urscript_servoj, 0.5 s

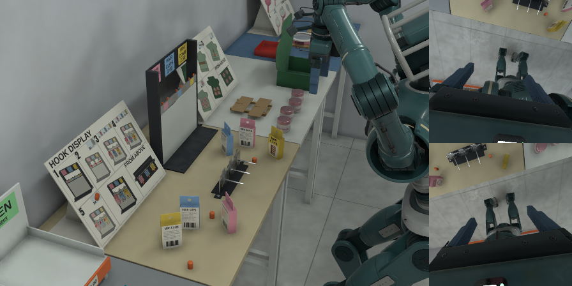R joints 148 22 -106 91 -37 98 -115, 347 -62 422, 0 0 -100, 0 -100 0, 110. L joints 164 41 -115 98 -33 112 -125, 288 203 476, 0 0 -100, 0 -100 0, 110. Torso joints 370. Base. Camera 38 1495 1056, 34 -79 -52, -92 -40 1
servoj([2.5839, 0.3755, -1.8562, 1.5853, -0.6445, 1.7082, -2.0062]) # right
rq_move(0) # right
servoj([2.8704, 0.7238, -2.0008, 1.7051, -0.5794, 1.9465, -2.1784]) # left
rq_move(0) # left
set_torso([0.370])
set_base([0.000, 0.000, 0.0000])

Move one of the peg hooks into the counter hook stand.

servoj([2.5784, 0.3794, -1.8594, 1.5827, -0.6482, 1.7085, -2.0128]) # right
servoj([2.8633, 0.7145, -2.0019, 1.6977, -0.5810, 1.9439, -2.1811]) # left
set_base([0.024, -0.011, -0.0243])
